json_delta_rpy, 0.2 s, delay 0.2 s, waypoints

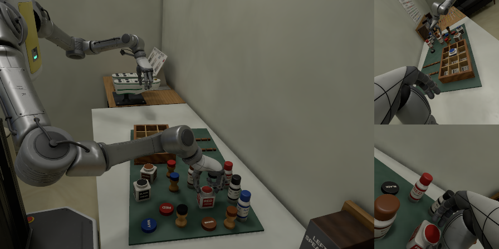R 646 -440 77, 3 0 -100, 99 -16 3, 44, tips 13 20 134, 26 81 136, 6 79 136, -11 44 72. L 573 309 211, 0 0 -100, -34 94 0, 60, tips 12 -13 134, 26 -89 136, 7 -89 135, -11 -44 71. Base. Camera 310 -1050 636, 33 84 -43, 94 -34 7

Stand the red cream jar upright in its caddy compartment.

{"right": {"position": {"x": 0.2, "y": 0.0, "z": -6.0}, "rotation": {"roll": 0.0, "pitch": -0.1, "yaw": 0.0}, "grip": 0.19, "thumb": {"thumb_x": 1.3, "thumb_y": 5.9, "thumb_z": 0.2}, "index": {"index_x": 0.0, "index_y": -9.9, "index_z": 0.0}, "middle": {"middle_x": 0.0, "middle_y": -9.4, "middle_z": -0.1}, "ring": {"ring_x": 0.0, "ring_y": 0.0, "ring_z": -0.7}}, "left": {"position": {"x": 0.0, "y": 0.8, "z": -0.2}, "rotation": {"roll": 0.1, "pitch": 0.1, "yaw": 0.6}, "thumb": {"thumb_x": 0.3, "thumb_y": 0.1, "thumb_z": 0.0}, "index": {"index_x": 0.0, "index_y": -0.3, "index_z": -0.3}, "middle": {"middle_x": -0.4, "middle_y": -0.1, "middle_z": 0.2}, "ring": {"ring_x": 0.0, "ring_y": 0.0, "ring_z": 0.1}}, "base": {"forward": 0.0, "left": 0.6, "turn_left": 0.0}}
